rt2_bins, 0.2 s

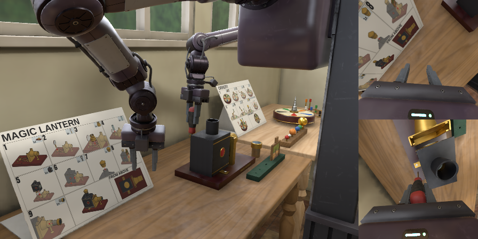R 426 -169 1007, 0 11 -99, -97 25 3, 29. L 356 174 956, 16 -18 -97, -81 -58 -2, 44. Base. Camera -179 750 1292, 57 -78 -25, -81 -59 2

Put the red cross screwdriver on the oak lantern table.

0 131 153 133 149 127 171 255 132 112 143 102 145 96 152 128 128 128
